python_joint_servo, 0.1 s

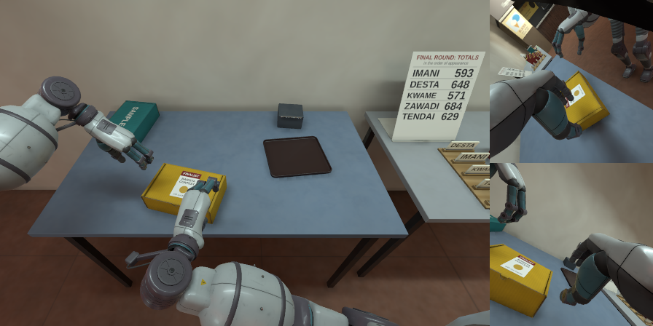R joints 24 12 -63 121 -61 -100 67, 512 28 183, 58 -27 -77, 69 -32 64, 74, tips 21 11 153, 30 105 154, 6 105 154. L joints 62 42 -45 79 97 -91 -91, 706 250 202, 15 -8 -99, 43 90 0, 63, tips 21 -16 154, 30 -99 155, 6 -99 154. Torso joints 551. Base. Head -10 47. Camera 130 -15 750, 67 -12 -73, -17 -98 0
right.servo_j([0.425, 0.212, -1.100, 2.103, -1.067, -1.750, 1.167])
right.gripper.move(0.074)
right.move_thumb(0.021, 0.011, 0.153)
right.move_index(0.030, 0.105, 0.154)
right.move_middle(0.006, 0.105, 0.154)
left.servo_j([1.090, 0.728, -0.791, 1.381, 1.689, -1.586, -1.597])
left.gripper.move(0.063)
left.move_thumb(0.021, -0.016, 0.154)
left.move_index(0.030, -0.099, 0.155)
left.move_middle(0.006, -0.099, 0.154)
torso.move(0.551)
base.move(0.000, 0.000, 0.000)
head.move(-0.175, 0.821)

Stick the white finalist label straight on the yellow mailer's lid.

right.servo_j([0.426, 0.210, -1.101, 2.099, -1.073, -1.753, 1.166])
left.servo_j([1.104, 0.729, -0.789, 1.354, 1.686, -1.603, -1.615])
left.gripper.move(0.074)
left.move_thumb(0.021, -0.011, 0.154)
left.move_index(0.030, -0.105, 0.155)
left.move_middle(0.006, -0.105, 0.154)
